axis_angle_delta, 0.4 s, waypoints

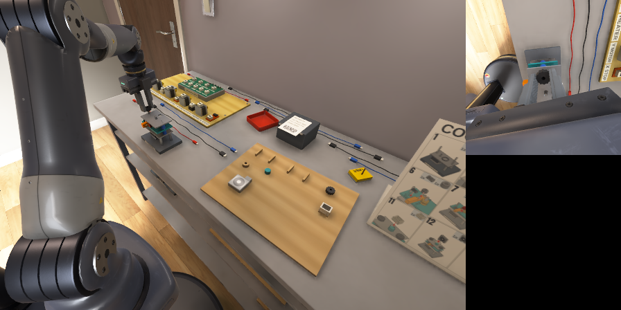R 479 366 137, 1 0 -100, 100 3 1, 23. Base. Camera 99 -297 522, 60 44 -67, 59 -81 0

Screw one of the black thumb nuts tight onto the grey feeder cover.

position: -0.1 0.0 -0.8; gripper: 1.4
base: 0.0 0.0 0.0
